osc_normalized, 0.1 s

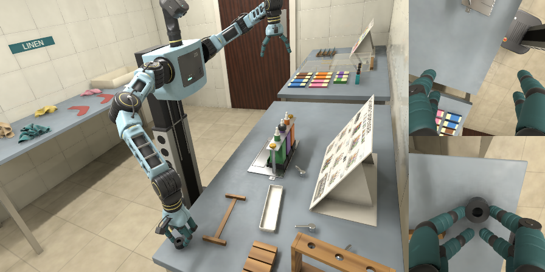R 382 -620 25, 0 0 -100, -100 -7 0, 28, tips 18 -21 130, 19 23 131, -19 11 127, -19 -12 128. L 439 286 402, 0 0 -100, -93 -36 0, 112, tips 19 66 131, 19 -67 131, -19 -66 131, -19 66 131. Base. Camera 837 -1043 686, -51 73 -46, 86 49 -17

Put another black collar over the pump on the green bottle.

[0.043, 0.111, 0.070, 0.000, -0.001, 0.189, 0.77, 0.000, 0.030, -0.019, 0.000, -0.044, -0.025, 0.000, -0.045, -0.023, 0.000, 0.038, -0.023, 0.000, 0.000, 0.000, 0.000, 0.000, 0.000, -0.99, 0.000, 0.000, 0.000, 0.000, 0.000, 0.000, 0.000, 0.000, 0.000, 0.000, 0.000, 0.000, 0.000, 0.000, 0.000]
